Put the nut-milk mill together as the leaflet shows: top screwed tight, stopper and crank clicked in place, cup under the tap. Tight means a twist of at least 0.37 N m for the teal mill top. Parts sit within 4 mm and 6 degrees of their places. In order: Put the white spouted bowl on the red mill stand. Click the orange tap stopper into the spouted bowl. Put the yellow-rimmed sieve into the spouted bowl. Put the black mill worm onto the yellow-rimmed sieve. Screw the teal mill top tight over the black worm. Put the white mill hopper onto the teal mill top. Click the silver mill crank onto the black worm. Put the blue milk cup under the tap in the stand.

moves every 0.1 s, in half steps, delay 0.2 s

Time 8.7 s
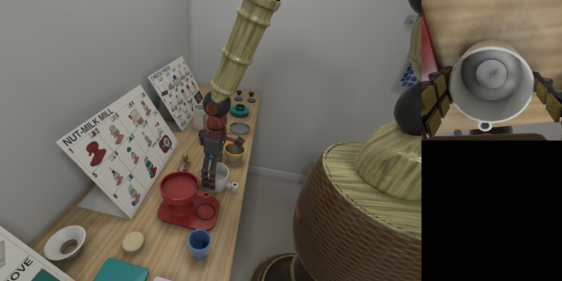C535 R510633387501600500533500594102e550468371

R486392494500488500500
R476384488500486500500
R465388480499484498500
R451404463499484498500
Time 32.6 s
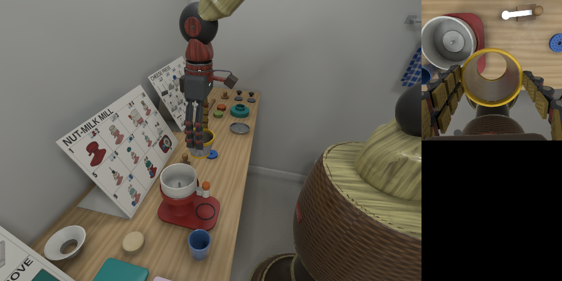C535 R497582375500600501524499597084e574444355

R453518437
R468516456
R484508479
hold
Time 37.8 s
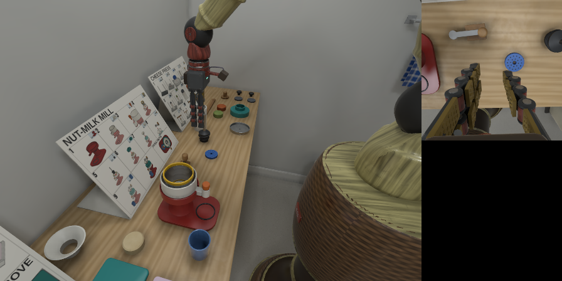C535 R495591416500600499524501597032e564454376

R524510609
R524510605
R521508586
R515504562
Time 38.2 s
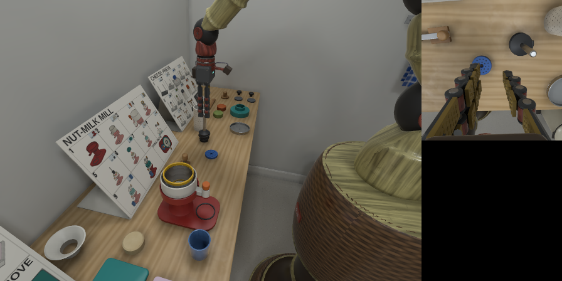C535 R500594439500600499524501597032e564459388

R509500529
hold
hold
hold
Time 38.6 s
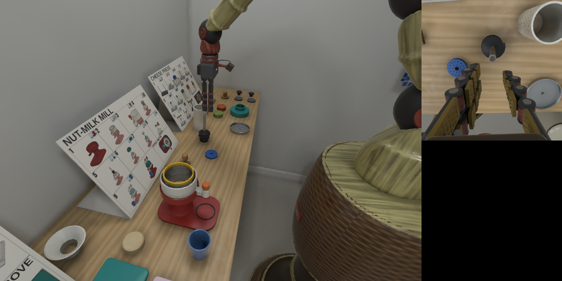C535 R503595453500600499524501597032e564463395

hold
hold
hold
R500496496
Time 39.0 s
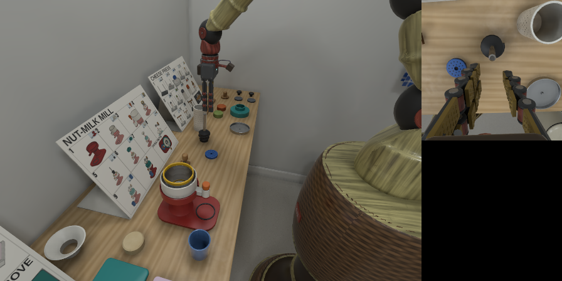C535 R503595453500600500524500597032e564463395

hold
hold
hold
R490510503
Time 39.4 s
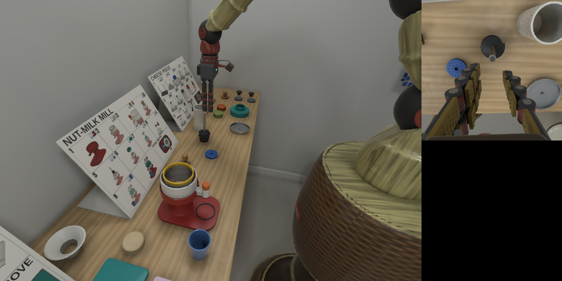C535 R503595453501600500524500597032e564463395

R480526506
R476546506
R480556506
R490560503
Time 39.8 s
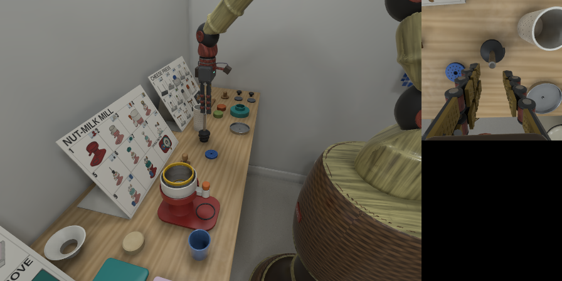C535 R500599454501600500524500597032e562465396

R499552498501500502484
R503538496
R503522496501500502468
R501510497
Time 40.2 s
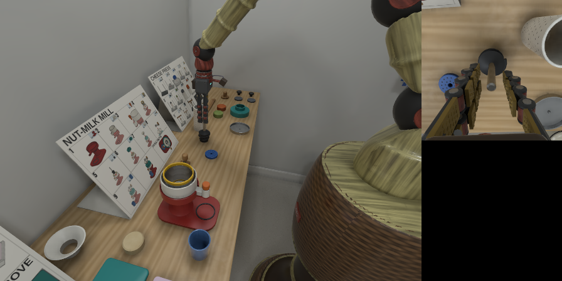C535 R498611455501600500524500597032e557473400

hold
R502498499
hold
hold
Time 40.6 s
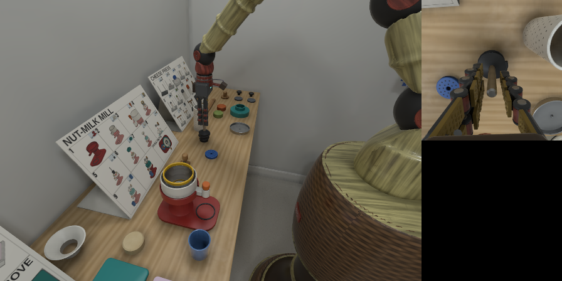C535 R498614455500600500524500597023e556475401

hold
hold
hold
hold
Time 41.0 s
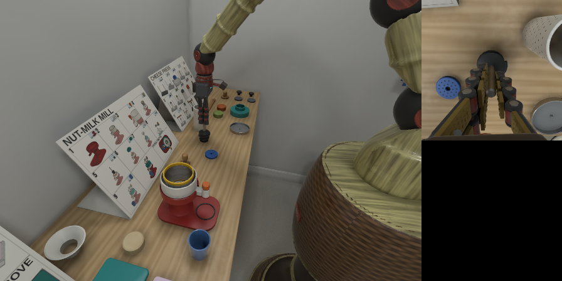C535 R498614455500600500524500597010e556475401

hold
R502496495
hold
hold
hold
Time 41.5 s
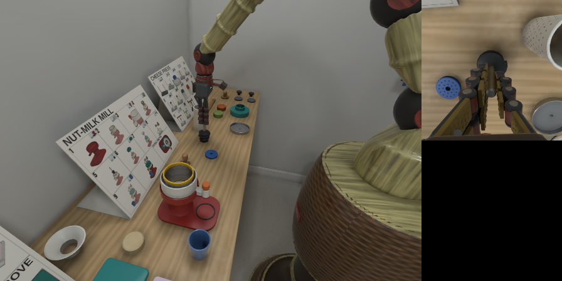C535 R498614455500600500524500597009e556475401

R500472496
R501446488
R496420466501498502500
R494416438500496500500
R488418418500494500500
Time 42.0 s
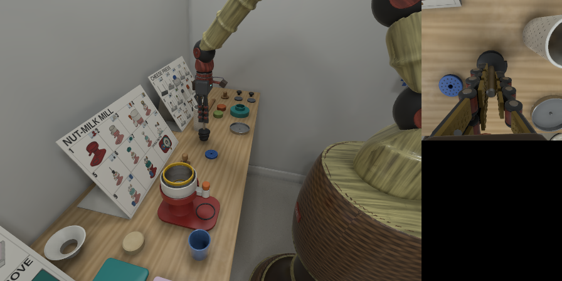C535 R498610454500600500524500597009e557472399

R486426410499494498500
R486434406499496498500
R487438403499496498500
R485440399498494501500
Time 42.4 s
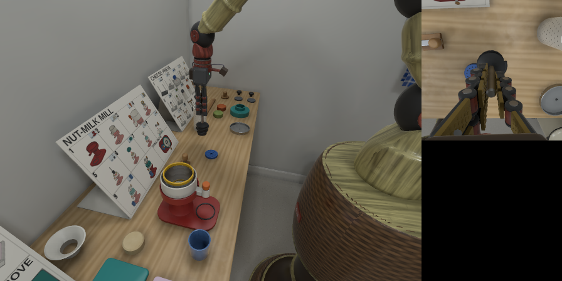C535 R496594439500600501521499598009e562461388

R484442398498494501500
R486444397
R486446397499496498500
R485448395500494500500
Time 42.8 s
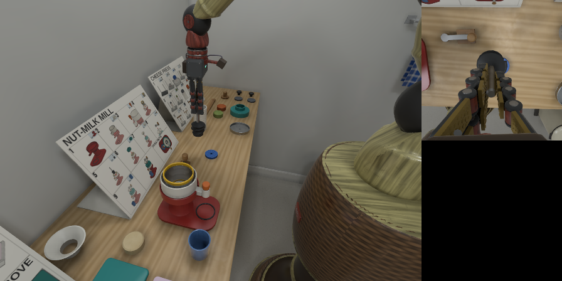C535 R492583419500600501517499598009e566452375

R485452395498494501500
R485454395498496501500
R484458393497496499500
R483464391497494499500
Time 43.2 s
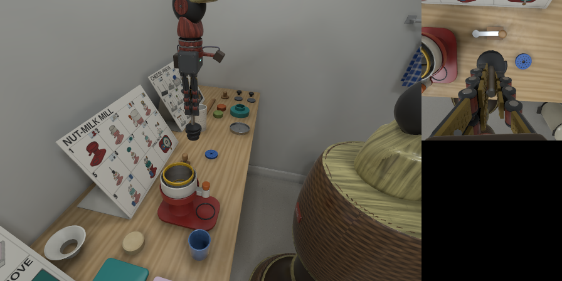C535 R490574401500600501515499599009e571446363

R484476389497494499500
R485492390500496500500
R485508395500496500500
R488516414498496501500
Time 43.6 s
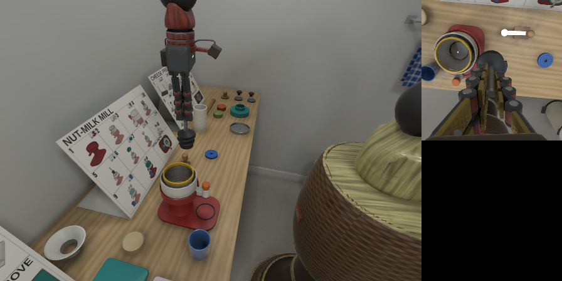C535 R486566376500600500511500599009e573443354

R490514439
R497506470
R500500491498498501500
hold
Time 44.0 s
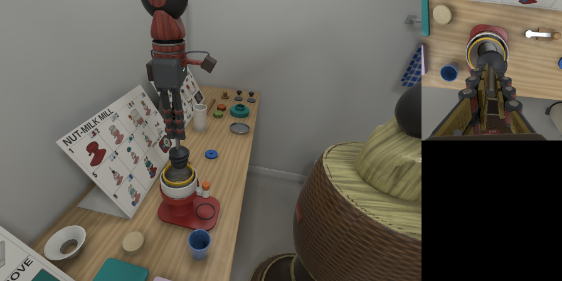C535 R483569358500600501508499600009e571444348

hold
hold
hold
R502496504
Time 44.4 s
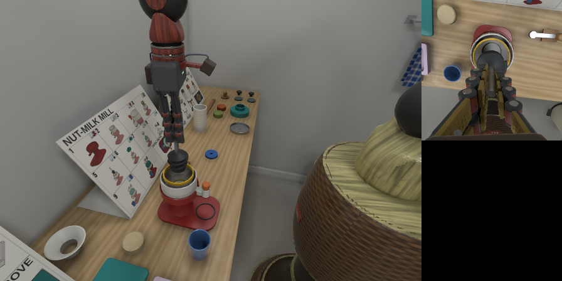C535 R483570356500600500508500600009e571444348

R503496505
hold
hold
hold
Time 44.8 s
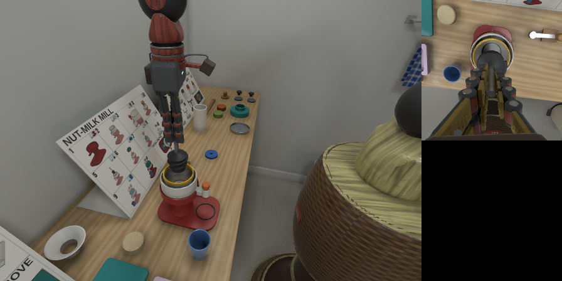C535 R482570357500600500508500600009e571444348

R501514502
R501532502
R501548502
R501554502
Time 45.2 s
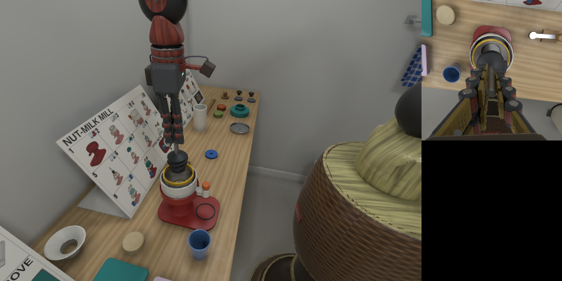C535 R482572357500600500508500600009e570444348

R505560502
R505558502
R503542501
R503522501
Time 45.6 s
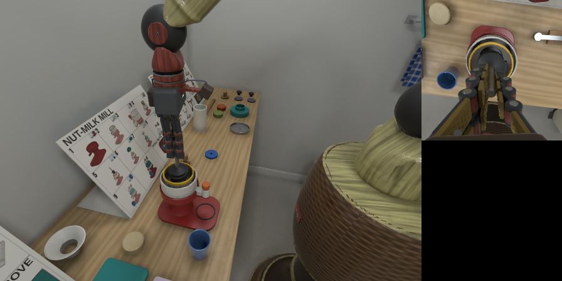C535 R482584357500600500508500600009e564448349

hold
R504498503
hold
hold
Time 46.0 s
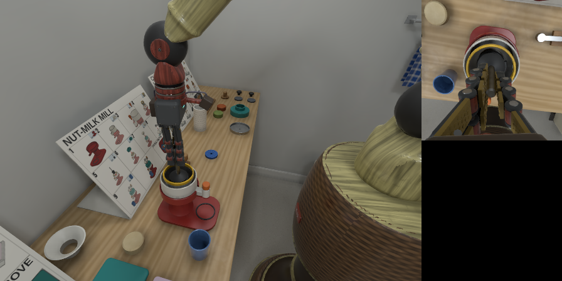C535 R482589357500600500508500600009e561450349

R501498502500500500515
R501496502
hold
R503496501
hold
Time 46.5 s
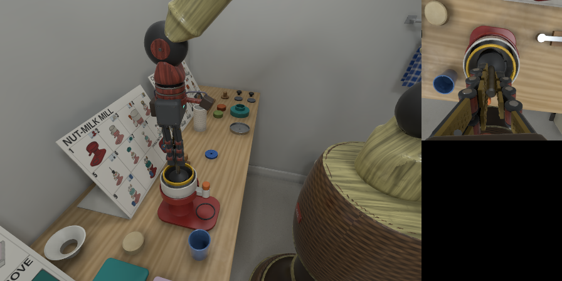C535 R482589357500600500508500600009e561451349

hold
hold
hold
R504474503
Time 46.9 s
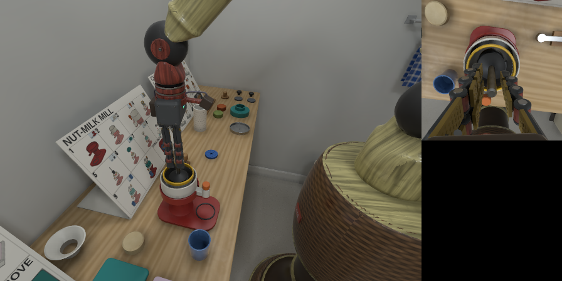C535 R482589357500600500508500600024e561450349

R504448503
R505426509
R511426521
R524442553499498498500
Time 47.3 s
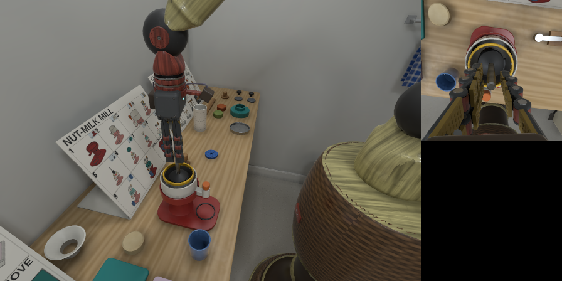C535 R482582357500600500507500600024e564449349

R535466583499498498503
R543486602499498498500
R547498606500498500511
R547506604502496499500
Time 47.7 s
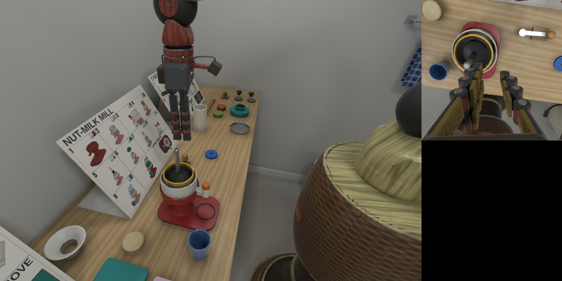C535 R487573369500600500506500600024e572444352

R547510604502496499518
R546514603
R546518603502498499518
R546520603502496499500
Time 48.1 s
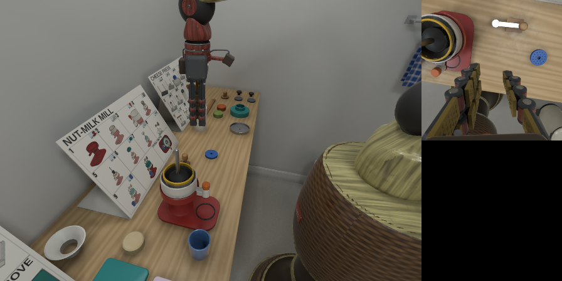C535 R496574390500600499504501600036e575444359

R546522603502496499509
R545524601
R545524601503498501512
R545524601503496501500
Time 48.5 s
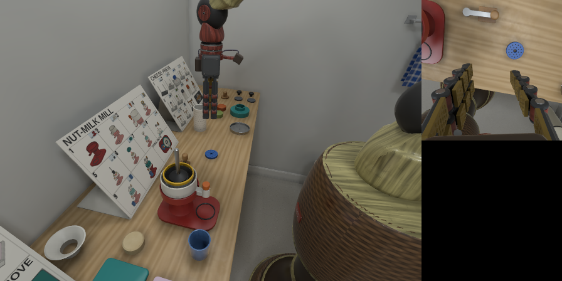C535 R504578409500600499502501600053e576445367

R545526601502496499512
R544530599
R543530597502498499507
R543530597503496501500
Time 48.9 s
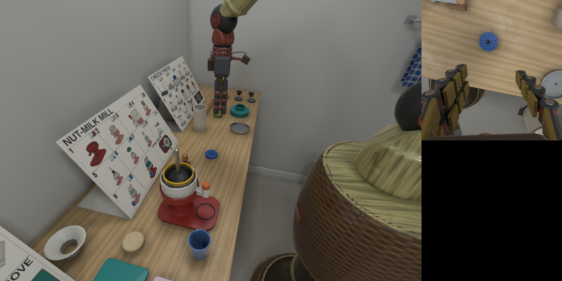C535 R514584432500600499500501600072e576449378

R545528596
R543530597
R543532597504498498500
R543532597502496499500
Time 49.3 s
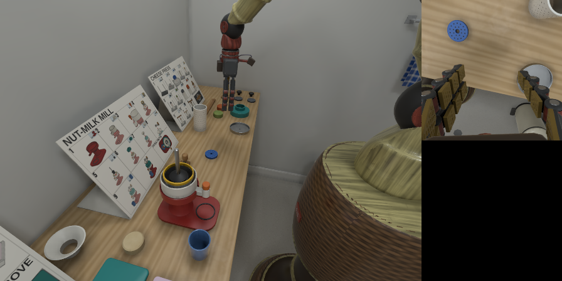C535 R521590450500600499498501600076e576455390

R543532597503496501500
R543532597503496501500
R542534596
R542534596
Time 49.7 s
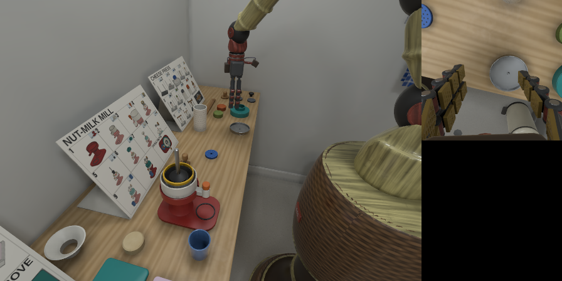C535 R531598473500600499496501600076e577462403

R542534596503498501500
R542534596503496501500
R542536596
R542536596504498498500
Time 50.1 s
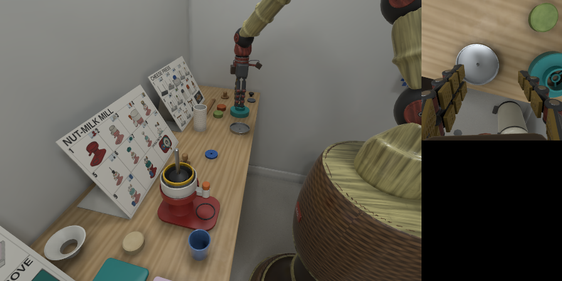C535 R538604490500600499495501600076e579473417

R542536596504498498500
R542534596503496501500
R539536590
R532528573503498501500
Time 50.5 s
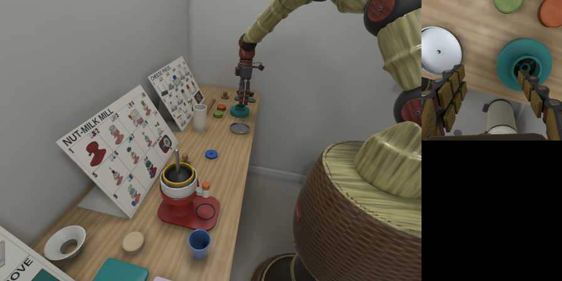C535 R547613513501600499492501600076e582486429

R524520553
R511508526
hold
R501496497
